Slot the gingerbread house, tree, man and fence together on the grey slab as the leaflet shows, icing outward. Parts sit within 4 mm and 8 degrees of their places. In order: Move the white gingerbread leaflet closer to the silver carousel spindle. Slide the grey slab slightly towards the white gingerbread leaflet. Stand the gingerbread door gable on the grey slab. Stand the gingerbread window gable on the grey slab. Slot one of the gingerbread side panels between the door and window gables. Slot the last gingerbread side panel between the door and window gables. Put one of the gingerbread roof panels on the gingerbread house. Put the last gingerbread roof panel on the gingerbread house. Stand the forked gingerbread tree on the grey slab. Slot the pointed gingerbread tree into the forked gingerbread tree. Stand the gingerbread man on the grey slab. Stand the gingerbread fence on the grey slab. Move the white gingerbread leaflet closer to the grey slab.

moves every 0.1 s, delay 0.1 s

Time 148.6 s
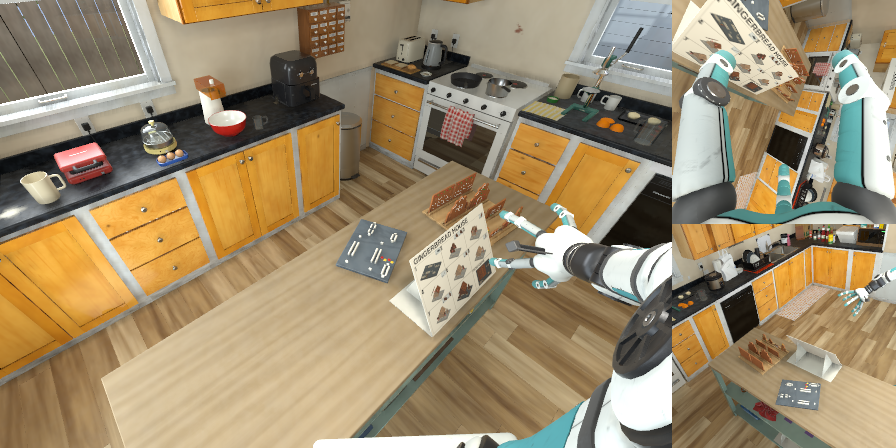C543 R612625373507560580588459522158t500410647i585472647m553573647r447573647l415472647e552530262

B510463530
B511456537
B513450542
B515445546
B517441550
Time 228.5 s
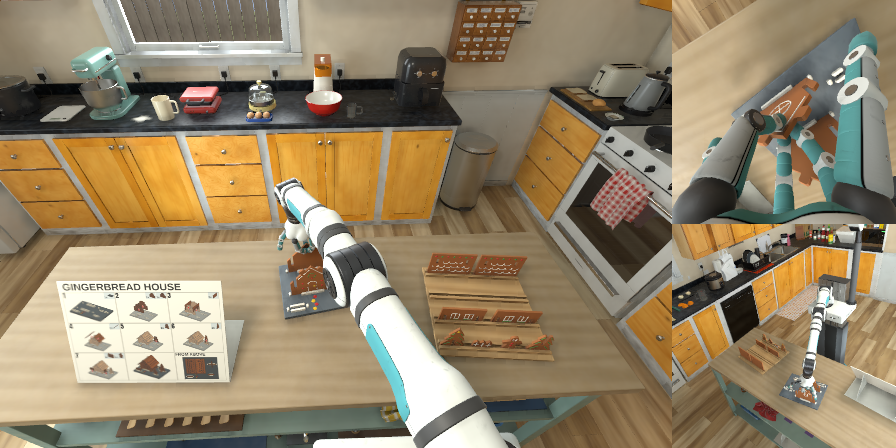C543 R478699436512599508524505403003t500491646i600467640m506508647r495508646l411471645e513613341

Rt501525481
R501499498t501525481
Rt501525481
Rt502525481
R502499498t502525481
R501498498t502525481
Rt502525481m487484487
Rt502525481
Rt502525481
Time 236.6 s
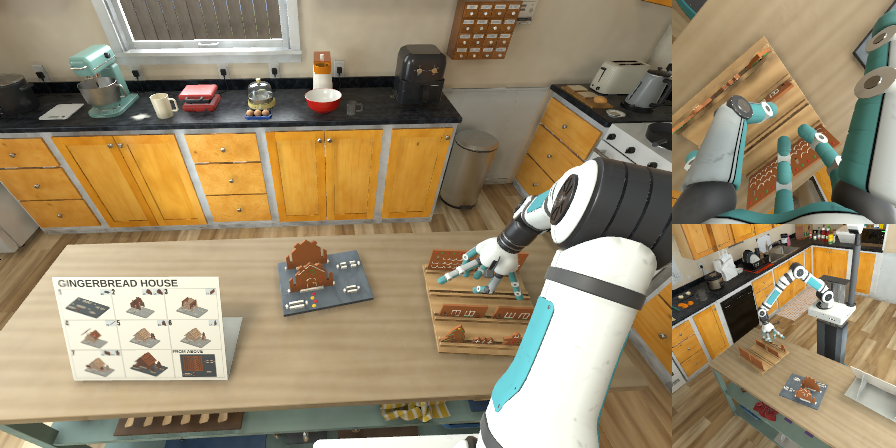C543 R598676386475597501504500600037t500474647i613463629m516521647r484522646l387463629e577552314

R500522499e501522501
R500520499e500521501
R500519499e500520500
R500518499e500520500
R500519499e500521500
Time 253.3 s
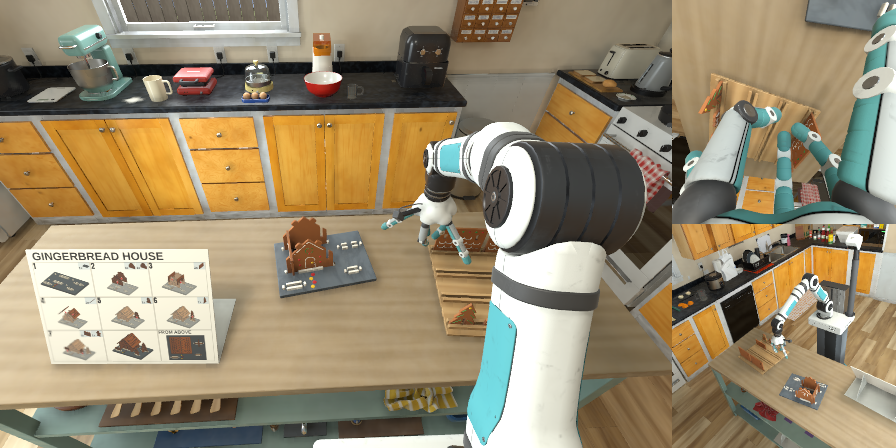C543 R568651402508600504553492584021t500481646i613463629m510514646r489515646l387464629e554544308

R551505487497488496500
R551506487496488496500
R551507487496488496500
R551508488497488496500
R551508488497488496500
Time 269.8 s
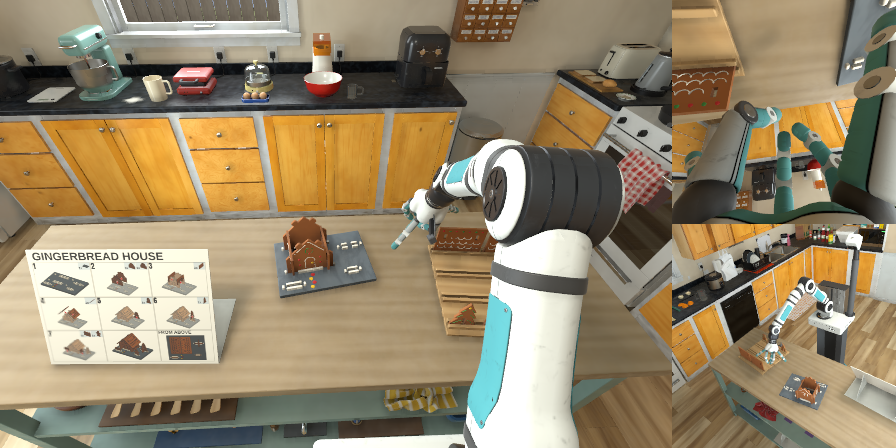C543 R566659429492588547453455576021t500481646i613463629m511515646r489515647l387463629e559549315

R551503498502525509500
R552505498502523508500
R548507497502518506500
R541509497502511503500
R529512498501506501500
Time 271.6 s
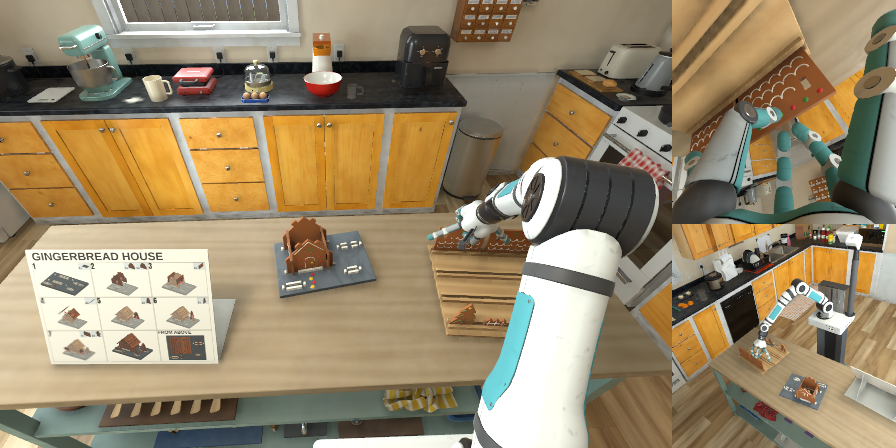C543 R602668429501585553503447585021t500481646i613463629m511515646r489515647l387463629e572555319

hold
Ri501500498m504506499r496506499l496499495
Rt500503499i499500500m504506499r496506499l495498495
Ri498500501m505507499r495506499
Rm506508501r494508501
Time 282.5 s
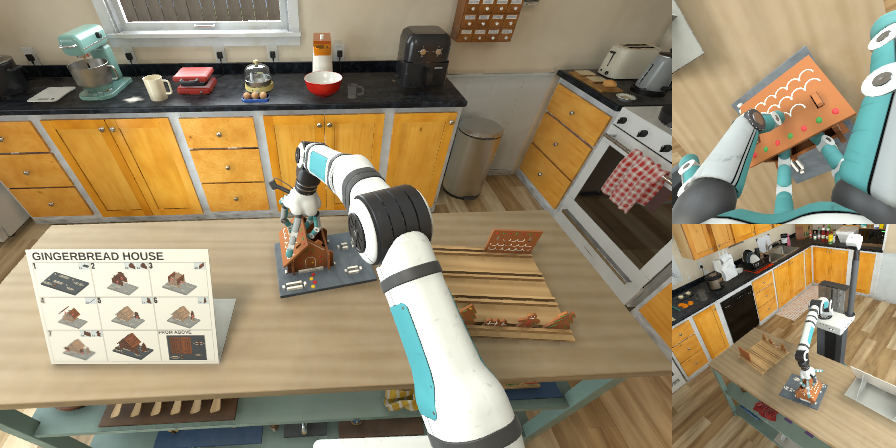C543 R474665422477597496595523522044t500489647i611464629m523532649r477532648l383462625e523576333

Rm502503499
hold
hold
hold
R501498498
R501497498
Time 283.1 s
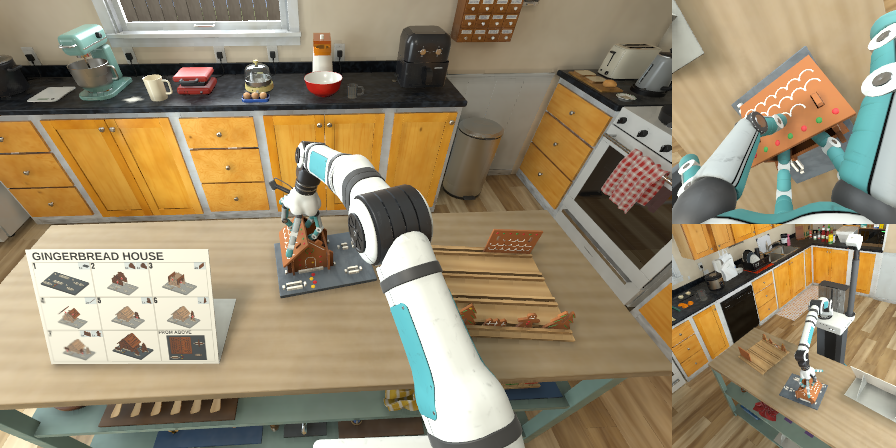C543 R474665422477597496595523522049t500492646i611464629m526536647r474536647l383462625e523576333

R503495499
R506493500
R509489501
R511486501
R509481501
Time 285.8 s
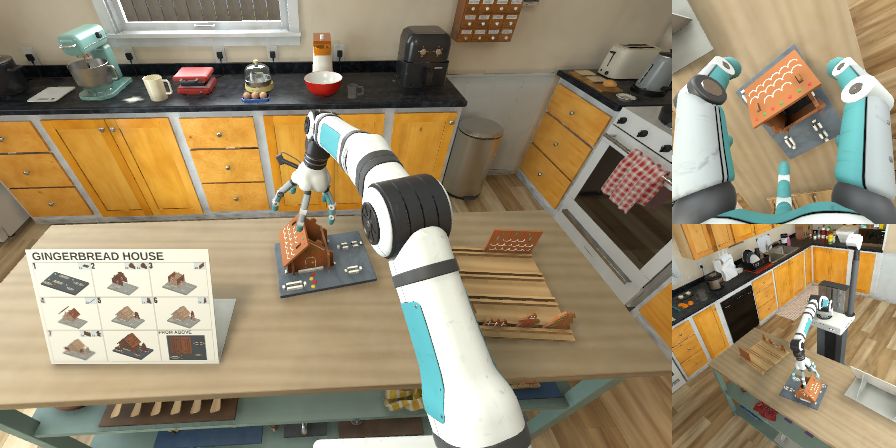C543 R482645425478598499595521523146t500419647i577475647m547566647r453565647l423475647e528568330

R545512491498498490500t500506500i490503500m494491500r506491500l510503500
R547516490498496488500t500505500i490503500m494491500r506491500l510503500
R548516490498494486500t500506500i490503500m494491500r506491500l510504500
R549517491498493486500t500507500i490503500m494491500r507491500l511504500
R549515492497492485500t500508500i490504500m493491500r507491500l511504500
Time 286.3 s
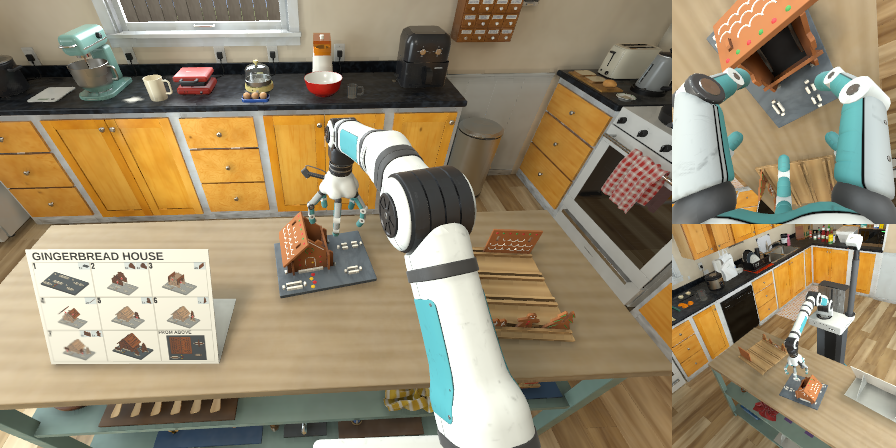C543 R506651422498600496596503529117t500430647i562480647m538552647r462552647l439480647e533564328

R550514492497491485500t500508500i489504500m493491500r507491500l511503500
R549513492497490485500t500509500i489504500m493491500r507491500l511503500
R550511493496490484500t500509500i490503500m497495500r503496500l505501500
R550510494495490484500t500509500i495501500m497496500r503496500l505502500
R550510494495489484500t500509500i497501500m497497500r502497500
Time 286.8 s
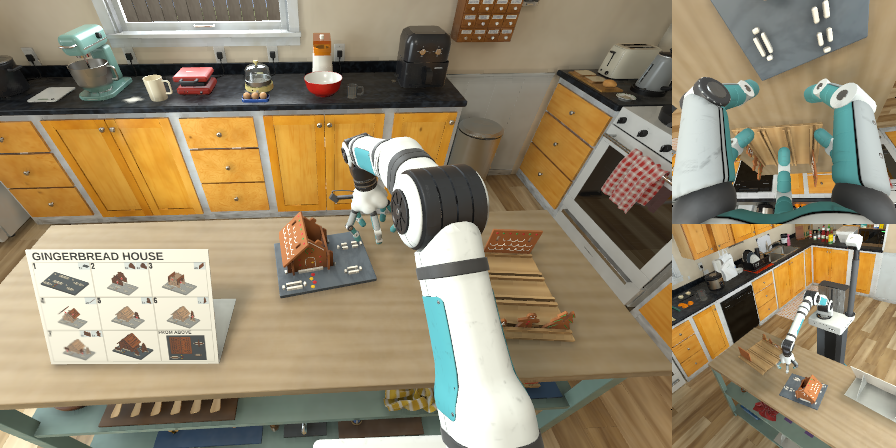C543 R534659418526596492587480545087t500444647i546485647m529540647r471540647l454485647e537564329

R551509494494488484500t500505500l503501500
R551507495493487483500t500505500
R551506497492486483500t500503499i495502499m497495499r503495499l505502499
R552505499492485482500t500508498i488504497m493490497r507490497l512504497
R552504501491485482500t500502500i500500499m501500500r500500499l499500500
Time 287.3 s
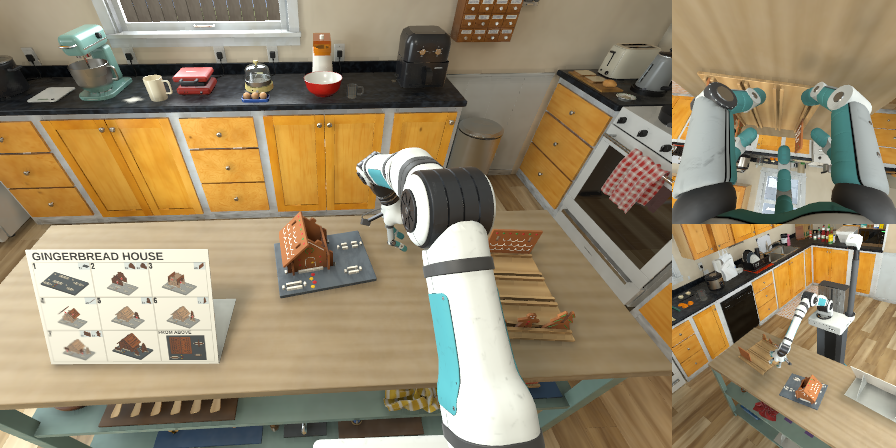C543 R563664416556583491565464567075t500454647i543486647m526536647r474536647l458486647e541566332

R550503503489484481500i504499501r498503501
R550502505488483481500i506498501m504505501l494498501
R546502508488483481500
R543501510488483481500r499501500
R539502512487482481500
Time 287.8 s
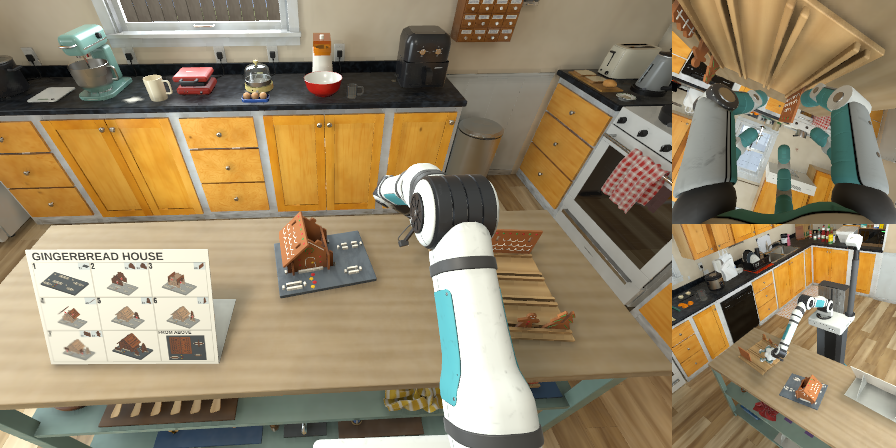C543 R590665420582557498527463589073t500456647i542487646m526536647r474536647l458486647e545572336

R535503515486483481500
R532508516486484482500
R530515514486485484500
R525521508489489488500
R519525503493494493500
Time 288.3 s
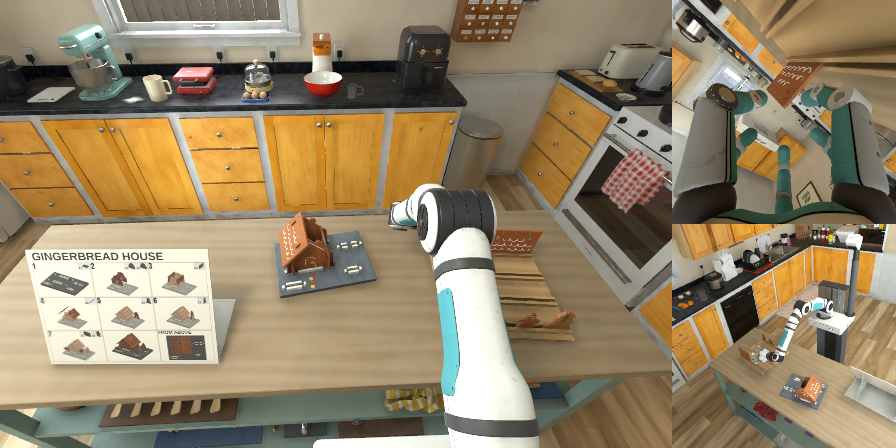C543 R610668428595529514489486598074t500456647i542486646m527536647r474536647l457486646e551583342

R515521499496498497500
R511513498
R506505498
R503501498500500500500
hold
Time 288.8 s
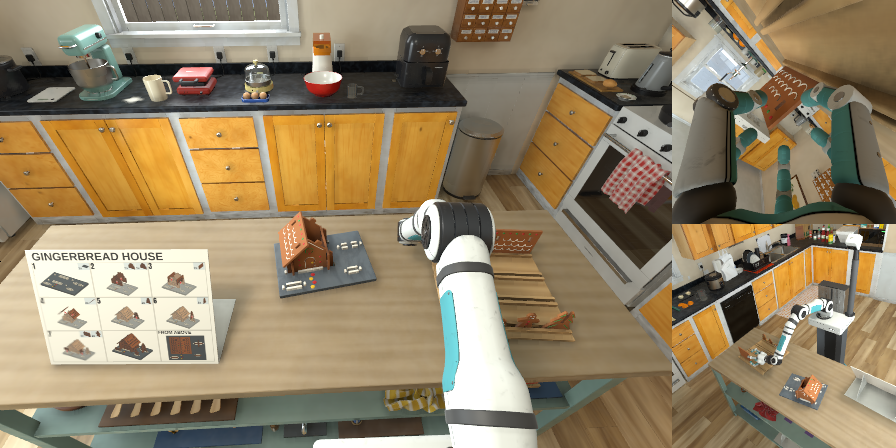C543 R617677429596524517484494598074t500456647i542486646m527536647r474536647l457486646e554591345

hold
hold
hold
R500499499
R499500499
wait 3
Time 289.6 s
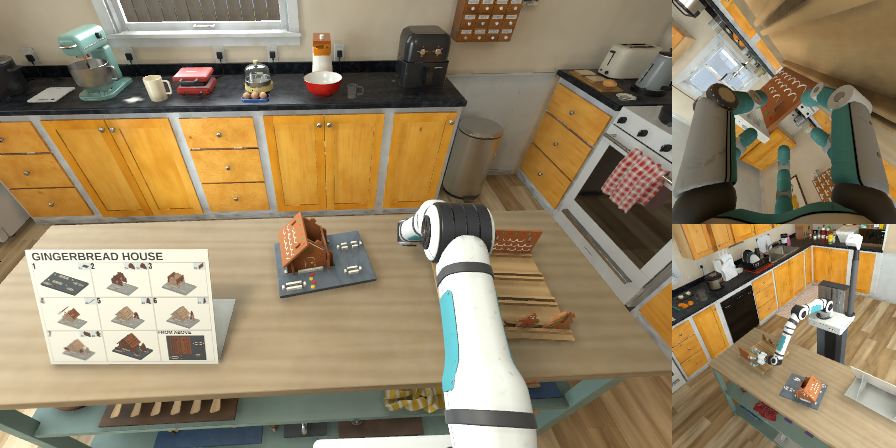C543 R616678429596524517484494599074t500456647i542486646m527536647r474536647l457486646e554592345

R502499501t500503500i497501500m498497500r502497500l503501500
R503499502t500505500i496501500m497496500r503496500l505501500
R507501500t500505500i496501500m497496500r503496500
R512503499t500505500i496501500m497496500r503496500l505501500
R515504498t500505500i496501500m497496500r503496500l504502500
R516504498t500505500i496501500m497496500r503496500l504502500
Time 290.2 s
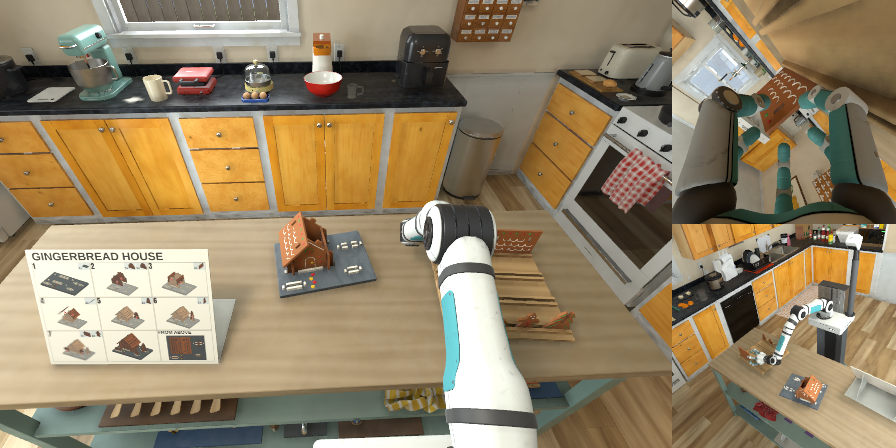C543 R619679430596524517484494599063t500461647i538488646m523532647r477532647l462487646e556593346

R514503498t500505500i496501500m497496500r503496500l504502500
R510503499t500505500i496501500m497496500r503496500l504501500
R506502499t500505500i496501500m497496500r503496500l505501500
R504500499t500505500i496502500m497496500r503496500l505501500
R502499499t500505500i496502500m497496500r503496500l505501500
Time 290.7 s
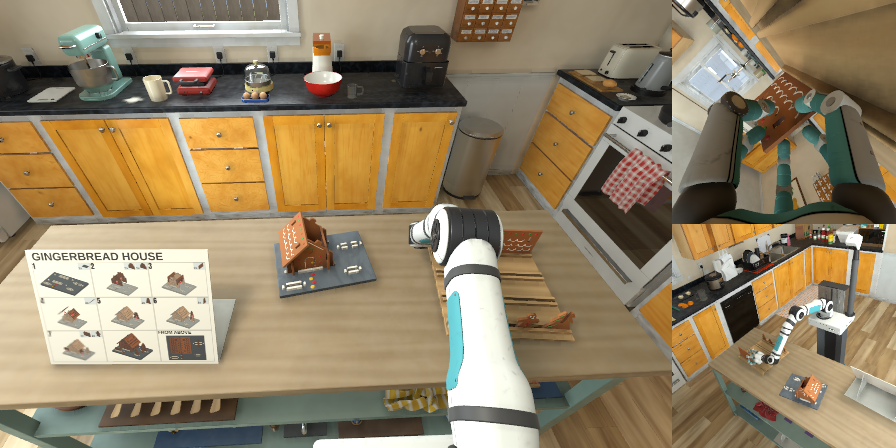C543 R626681430596524517484494599047t500470647i532489646m519526647r481526647l468490646e559595346

Rt500505500i496502500m497496500r503496500l505502500
Rt500505500i496501500m497496500r503496500l505502500
Rt500505500i496501500m497496500r503496500l505502500
Rt500505500i496501500m497496500r503496500l505502500
Rt500505500i496501500m497496500r503496500l505502500
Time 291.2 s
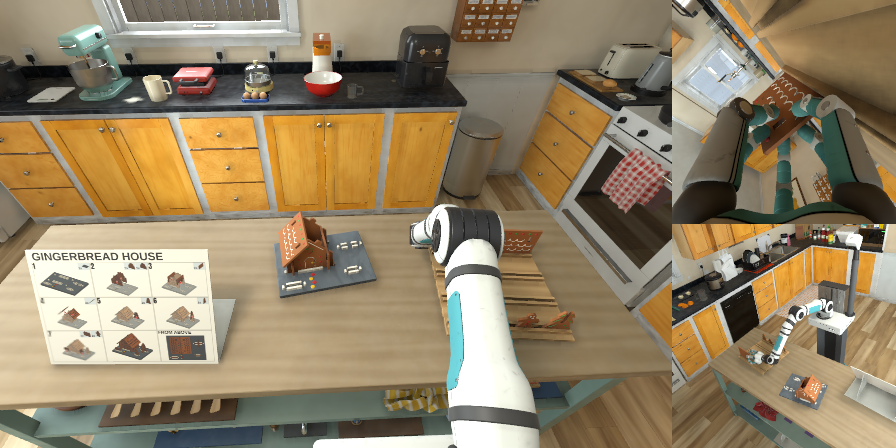C543 R626681430596524517484494599033t500478647i527491646m515520647r485520647l476492647e559595346

Rt500505500i496501500m497496500r503496500l505502500
Rt500505500i496501500m497496500r503495500l505502500
Rt500505500i496501500m496495500r503495500l505502500
Rt500505500i495502500m499499499r501499499l506502499
Rt500505500i495502500m500500499l506502499
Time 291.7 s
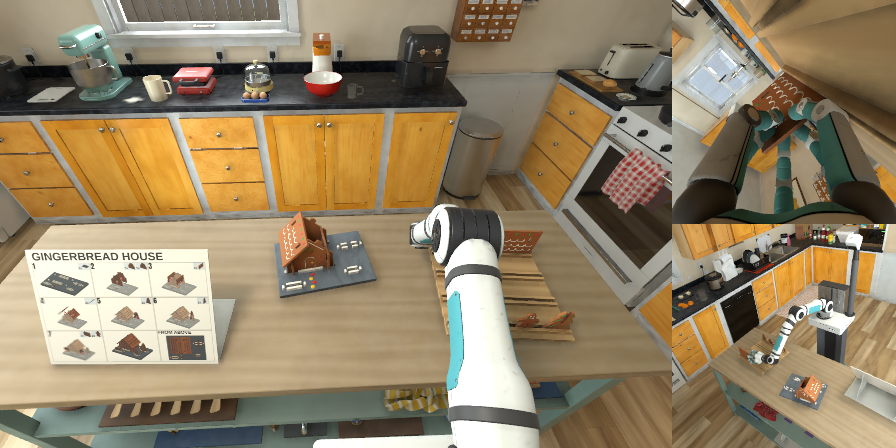C543 R626681430596524517484494599019t500485647i521493647m511515648r489515648l482494647e559595346

Rt500505500i495502500r500500499l506503499
Rt500505500i495502500l506503500
Rt500506500i495502500l506503500
Ri494502500l507503499
R500499499t500504499i494502499l510503500
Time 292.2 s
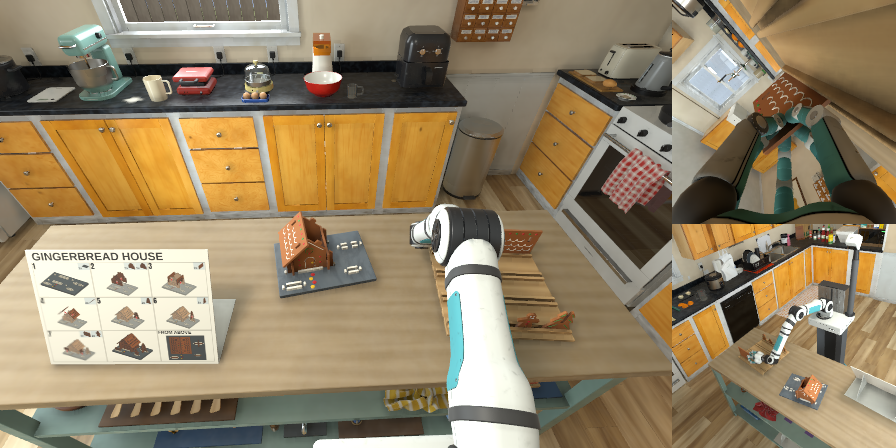C543 R626681430596524517484494599016t500492648i515495647m511517647r489517647l487496649e559595346

Ri493503499
Ri492503499
Ri490503500
Rt500507496i489504496m497494497r503493496l513504494
R500498499t500516490i479507484m489483489r511482489l526508484
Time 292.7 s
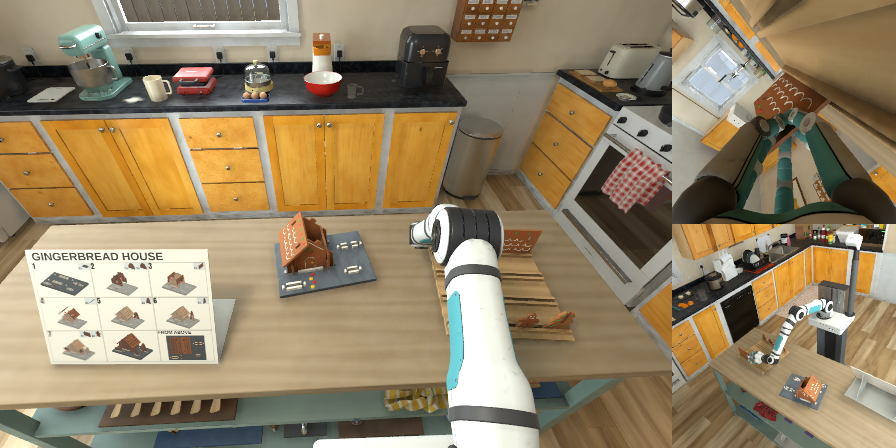C543 R626681430596524517484494599017t500493648i512496651m511517647r489518648l489497652e559595346

R501491499t500525482i467511469m482473478r518472477l540512469
R499483499t500529477i461512461m478468470r522467470l546514459
R489479498500498499500i462512463
R477477497500497498500i463512464m482469472r519468471
R465480495499494497500m482471473r516469472
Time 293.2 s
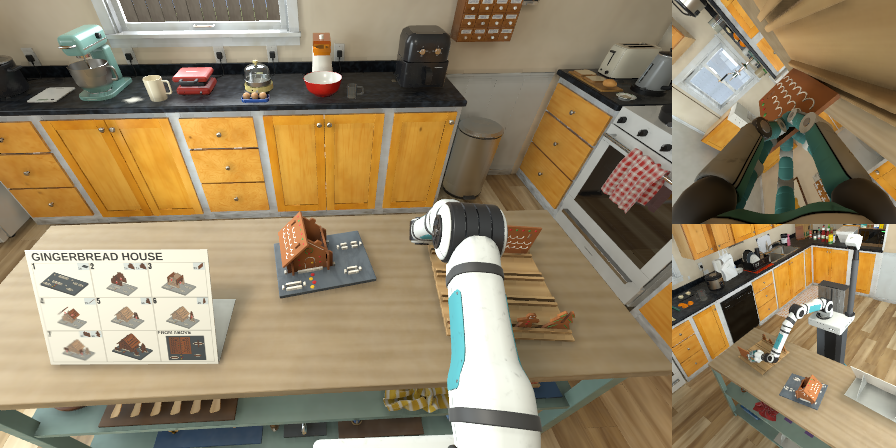C543 R624675429596524517483495598007t500498645i509497648m508514645r494515645l492499651e558590344

R457484493497490495500m483472474r515469474
R452487492496486493500r514469474l545513459
R450489492495482491500
R450490491494480490500
R451491491494479490500m483472475
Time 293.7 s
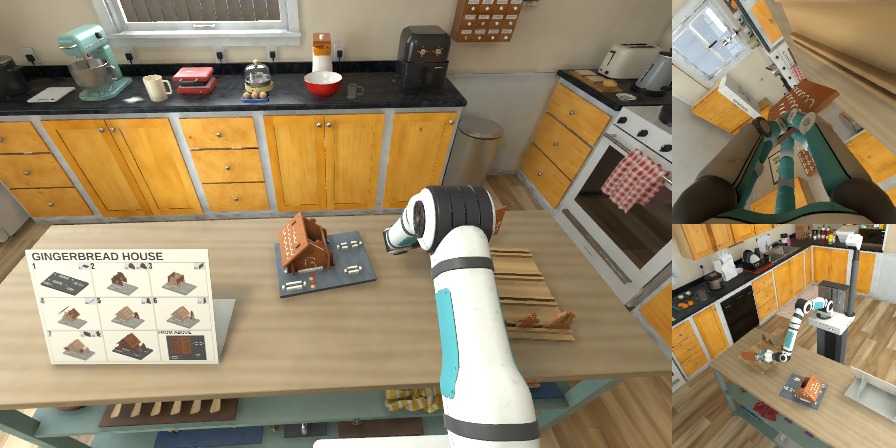C543 R600667427591515537462503592007t500497646i509496648m507514644r495515645l492499651e547578339

R452492491494479489500r513469474
R452493491495478489500
R451494492495478489500l545513458
R452494492494479489500m484471475
R452494492494479489500r512468474
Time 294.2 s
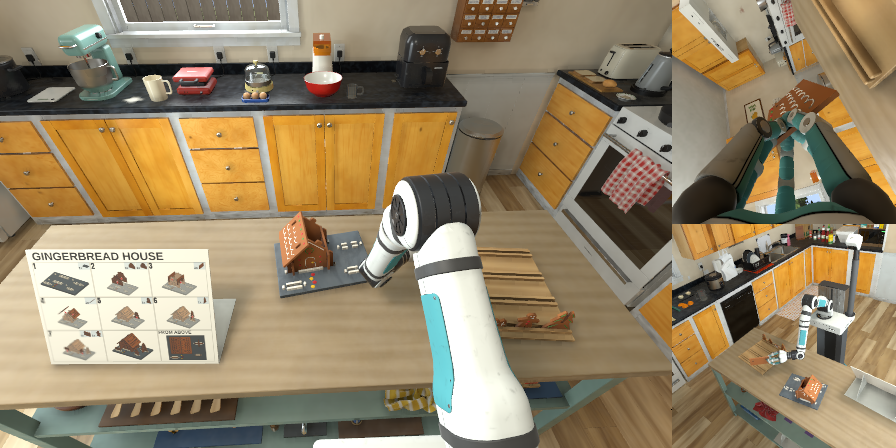C543 R572662423571504571431524568006t500497646i509497648m507514645r495515645l492499651e537569333

R452494491494478489500
R452495491494478490500l545514458
R452495492494478490500
R452496493494478489500r511468474
R452496493495478489500l545514457
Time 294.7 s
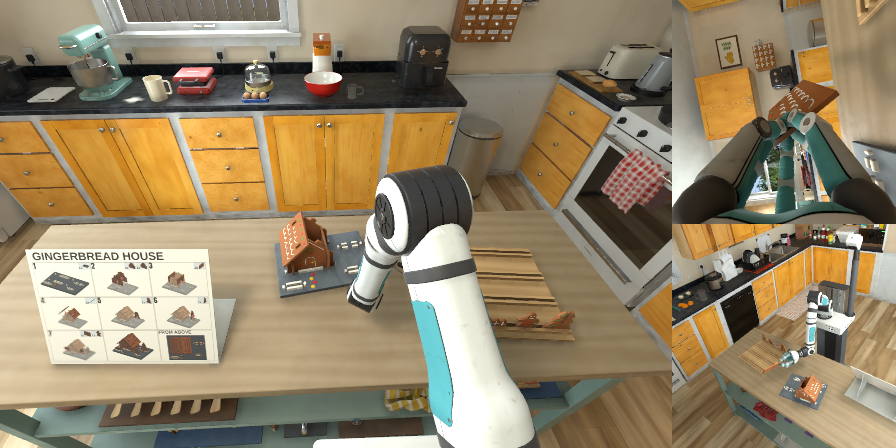C543 R544660419537503593417546532006t500497646i509497648m507514645r495515645l492499651e531563327

R453497493495478490500
R453498493494479490500m485471476r511467475
R453499493495483492500r510467475
R454500494497487494500l546514457
R460503494498492496500l546514456
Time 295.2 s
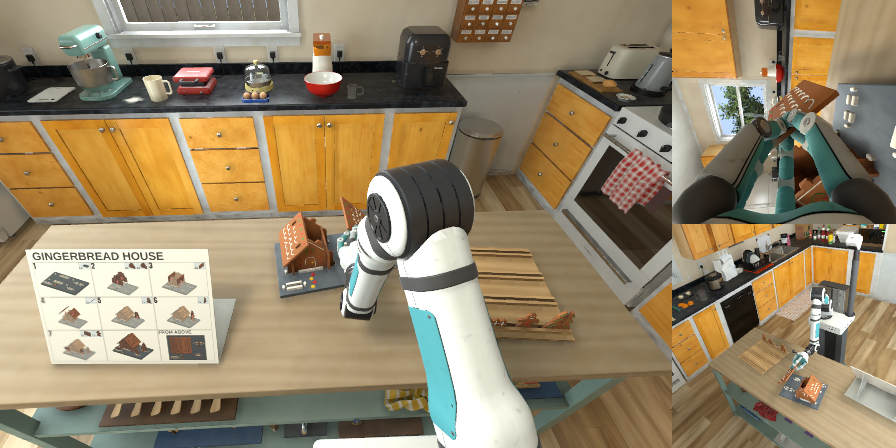C543 R516659415501509600422562495006t500497646i509496648m507514645r495515645l492499650e527558321

R468505495499496498500l546515456
R478506496500498499500
R486507497m486471476r509467475
R494504497500499500500l546515455
R498500498m486471477
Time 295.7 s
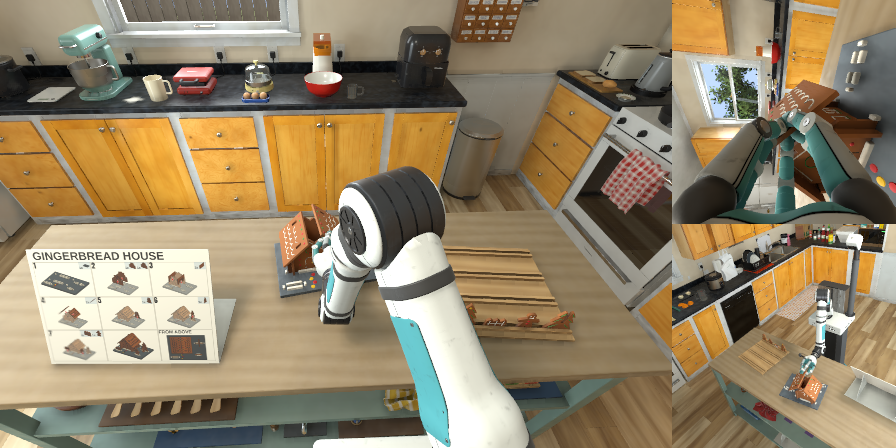C543 R499663412494511599426566488006t500497646i509497648m507514645r495515645l492499650e520560320

R501499499
Rl546516454
Rm487471477r508466475
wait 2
Rl547516453
Rm487471478
R502498499
Rm488471478r507466475
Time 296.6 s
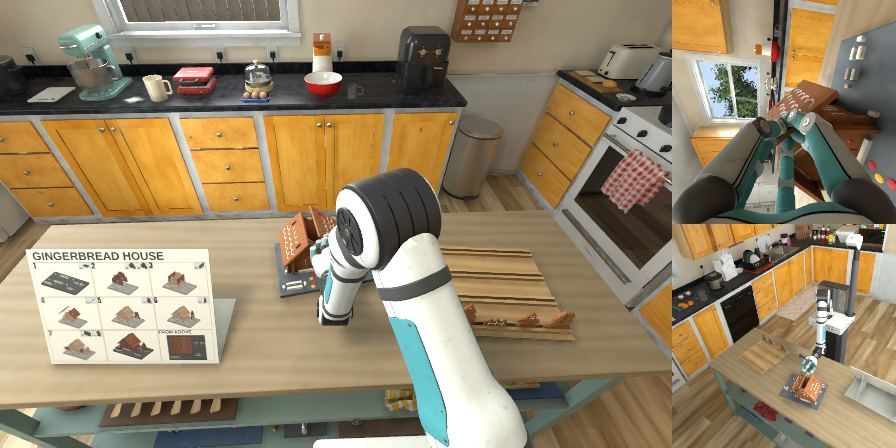C543 R499663412493511599426566487006t500497646i509497648m507514645r495515645l492499650e520560320

Rl547517452
Rr507466476
hold
R501499499501501501500m488471479r506466476l547517451
R501499498503502502500
R500499496505502503500m489471479
R499500497504501502500
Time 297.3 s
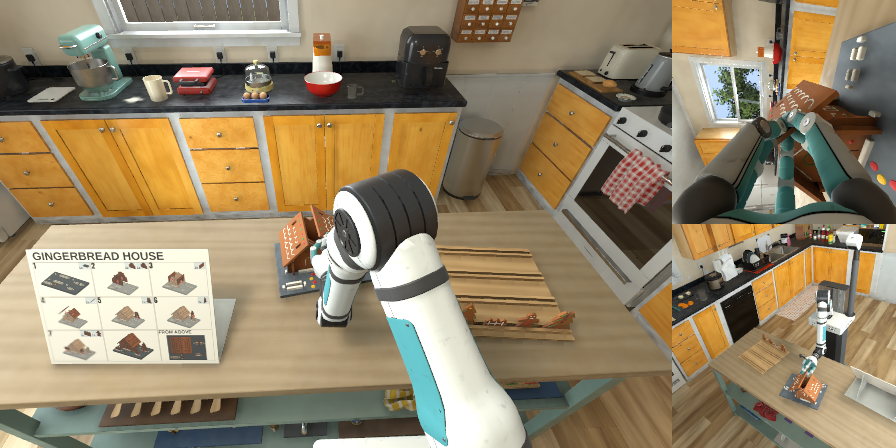C543 R499663412494509599424565490007t500498646i509497648m507514645r495515645l492499650e519561320

R498501498502501501500r506465476l548517450
R498502498
R497502498r505465476l548518450
R498502498m490472480
R498502498l548518449
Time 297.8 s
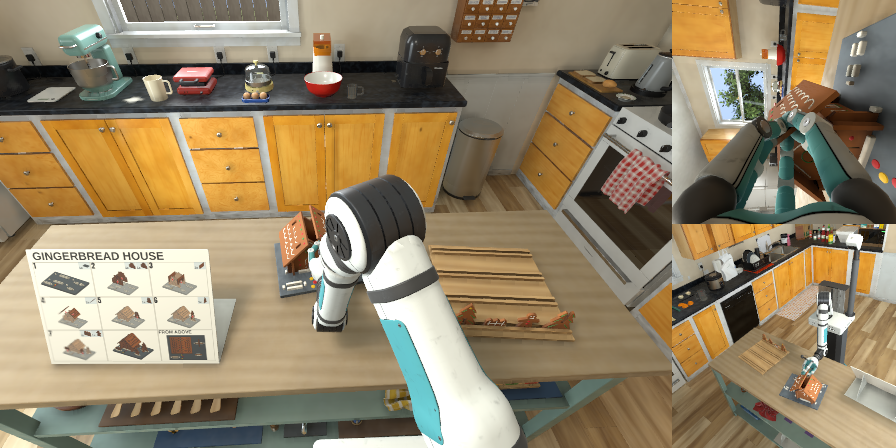C543 R497665411495506600423564493007t500498646i509497648m507514645r495515645l492499650e516564321

R498503498
R497503498
R497502498r504465476
R497502499l548518448
R498502499m491472480
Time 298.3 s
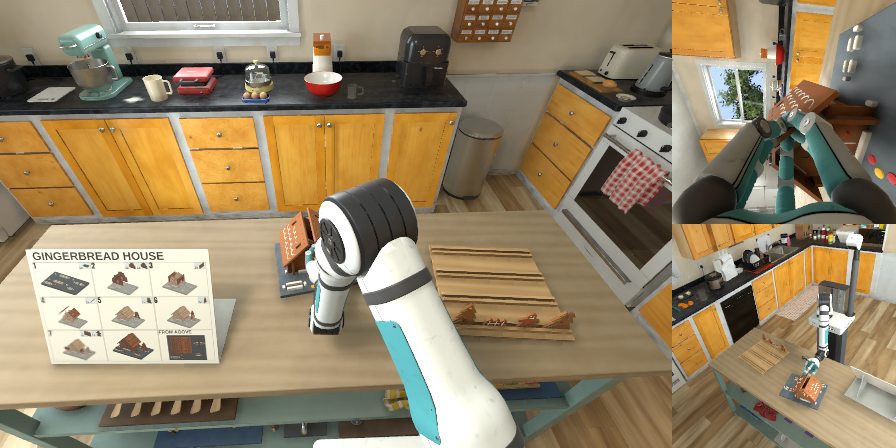C543 R495667410495506600423564493007t500498646i509497648m507514645r495515645l492499650e514566322

R498502498
R497503498
R497503498m491472481l546518452
R498503498r503465476l548519447
R498502498m492472481
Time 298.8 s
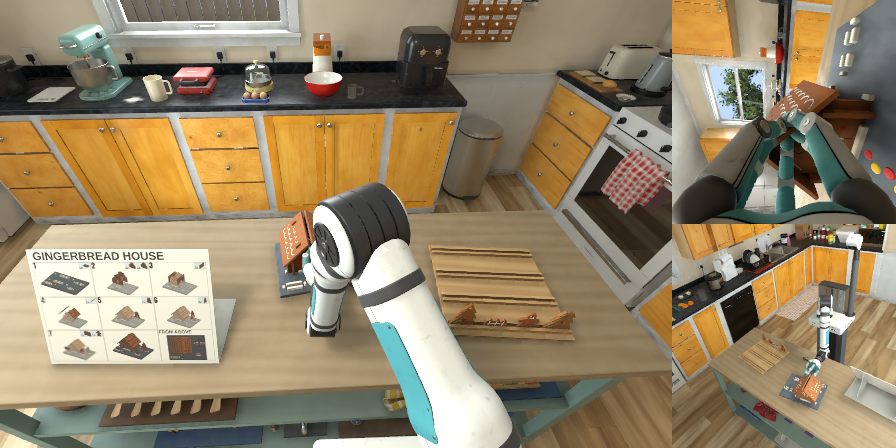C543 R493669410495506600423564493007t500498646i509497648m507514645r495515645l492499650e513567322

hold
R502499499l548520446
Rr503465477
hold
Rl549519446
Rm493472482r502464477l546519451
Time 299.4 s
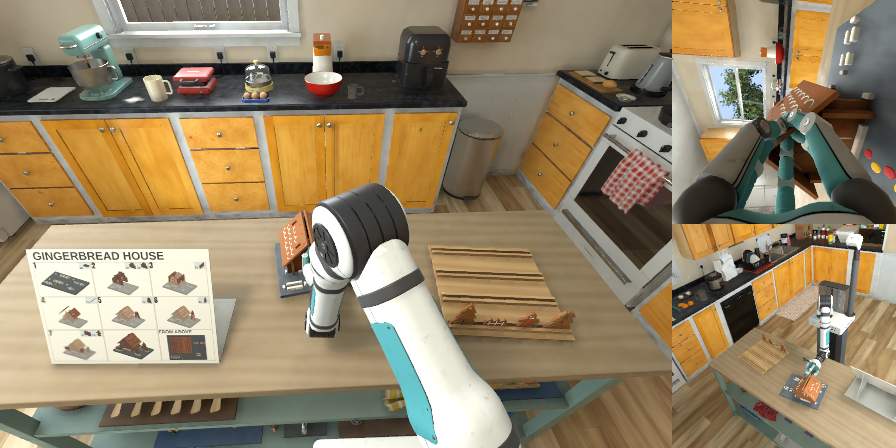C543 R493669410495506600423564493007t500498646i509497648m507514645r494515645l492499650e512568322

Rl549520446
Rt500515490i477508483m495484491r504478488l532513475
R502499498t500501499i498501499m500498499r500498499l504501498
Rt500499500i501500500m501500500r499500500l499500499
R502499498l499500498
Rt500500499i499501499m501500500r500499500l500501497
Rt500500499i499501498r499500499l501501497
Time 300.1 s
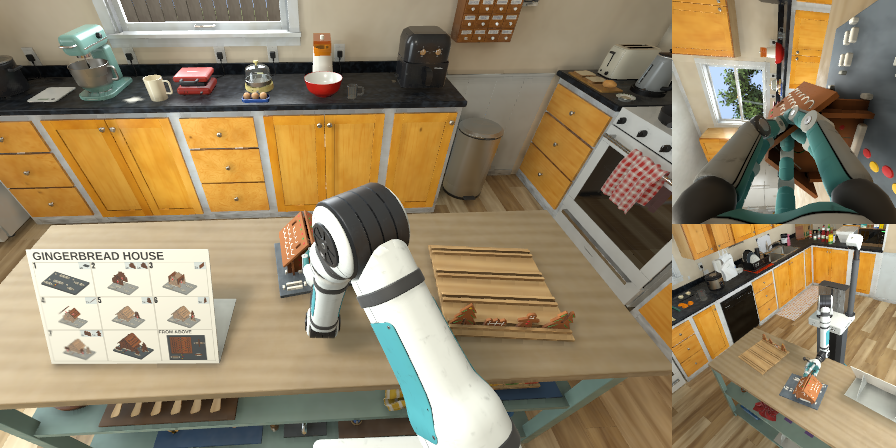C543 R493669409495506600423564493011t500495646i513495649m508516645r493517646l488497651e512568322

Rt500496499i502500498m503503499r497502499l498500497
R501499498t500488501i505499498m507507500r492506500l494497498
Rt500485502i507498499m512511501r488509501l492496498
Rt500484501i509497499m510511501r487511501l490496499
Rt500488500i509497500m507508501r492508501l491496499
